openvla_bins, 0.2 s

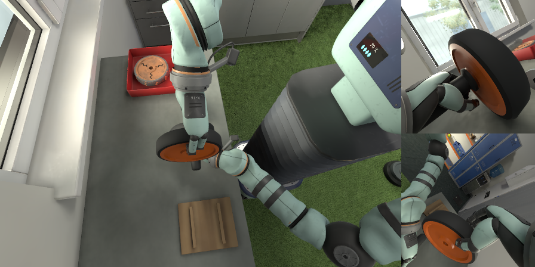R -17 6 382, -18 39 90, 12 92 -38, 27, tips 13 18 104, 17 58 105, 4 58 105. L -40 47 667, -39 -4 92, 89 24 39, 0, tips 16 -29 105, 17 -35 76, 4 -25 65. Base. Camera 1521, -1 -38 -92

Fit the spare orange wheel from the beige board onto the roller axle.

118 93 135 128 128 128 39 128 128 128 128 128 128 128 128 128 128 128 128 128 128 128 1 128 128 128 128 128 128 128 128 128 128 128 128
